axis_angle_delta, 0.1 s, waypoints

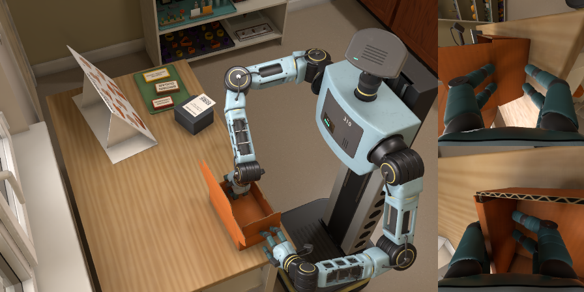R 425 -107 23, 1 -40 -92, -3 92 -40, 3, tips 18 -11 131, 19 8 129, -19 8 129, -19 -11 131. L 418 150 60, 3 -88 -47, -1 47 -88, 46, tips 18 30 131, 19 -33 131, -19 -33 131, -19 29 131. Base. Camera 900 776 1477, -27 -57 -77, -91 41 1

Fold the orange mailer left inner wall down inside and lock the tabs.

right position: 0.0 -0.2 -0.4; rotation: -0.93 -0.16 -0.34 0.6; gripper: 0.0; thumb: 0.0 2.6 -1.5; index: 0.0 -2.7 -1.5; middle: 0.0 -2.5 -1.4; ring: 0.0 3.5 -2.4
left position: 0.0 -0.4 0.9; rotation: 0.37 0.93 -0.07 0.1; gripper: 5.6; thumb: 0.0 0.2 0.0; index: 0.0 -0.8 0.0; middle: 0.0 -0.9 -0.1; ring: 0.0 0.3 0.0
base: 0.0 0.1 0.0
